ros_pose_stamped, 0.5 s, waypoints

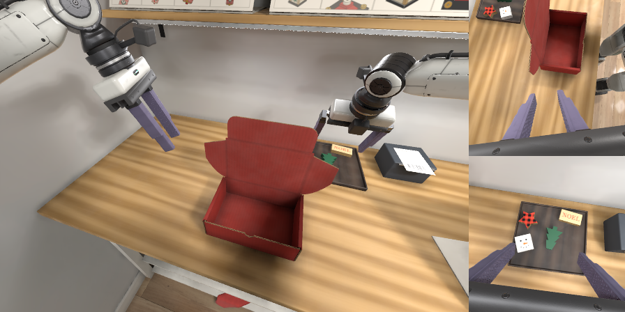R 608 -318 138, 39 -12 -91, -30 -95 0, 128. L 509 152 230, 0 -34 -94, -100 0 0, 44. Base. Head 0 42. Camera 154 0 494, 74 0 -67, 0 -100 0
right_pose: {position: {x: 0.6078, y: -0.3181, z: 0.1382}, orientation: {x: 0.967, y: -0.149, z: 0.205, w: 0.031}}
right_gripper: {position: 0.1279}
left_pose: {position: {x: 0.5093, y: 0.1518, z: 0.2297}, orientation: {x: 0.697, y: -0.696, z: 0.122, w: 0.122}}
left_gripper: {position: 0.0437}
base: {forward: 0.0000, left: 0.0000, turn_left: 0.000}
head: {pan: 0.000, tilt: 0.732}

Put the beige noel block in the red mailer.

right_pose: {position: {x: 0.7200, y: -0.4245, z: 0.0779}, orientation: {x: 0.933, y: -0.210, z: 0.284, w: 0.065}}
right_gripper: {position: 0.0909}
left_pose: {position: {x: 0.5090, y: 0.1517, z: 0.2296}, orientation: {x: 0.697, y: -0.696, z: 0.122, w: 0.121}}
head: {pan: 0.003, tilt: 0.731}
